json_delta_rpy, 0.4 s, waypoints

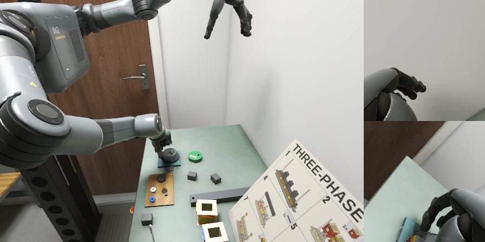R 396 -70 41, 11 0 -99, 18 98 2, 12, tips 17 25 108, 25 62 110, 6 45 64, -14 43 57. L 631 -109 485, 0 -1 -100, -100 0 0, 96, tips 17 13 122, 29 -106 123, 6 -107 125, -18 -107 121. Camera 450 -728 550, 4 87 -49, 100 -8 -6

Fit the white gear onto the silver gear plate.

{"right": {"position": {"x": -5.4, "y": -21.0, "z": 29.6}, "rotation": {"roll": 0.7, "pitch": 0.9, "yaw": -7.1}, "grip": 0.09, "thumb": {"thumb_x": 0.0, "thumb_y": 4.0, "thumb_z": -1.0}, "index": {"index_x": 0.0, "index_y": 0.9, "index_z": -1.0}, "middle": {"middle_x": 0.0, "middle_y": -0.6, "middle_z": 8.1}, "ring": {"ring_x": 0.1, "ring_y": -2.0, "ring_z": 7.0}}, "left": {"position": {"x": -0.2, "y": 0.0, "z": 0.1}}}
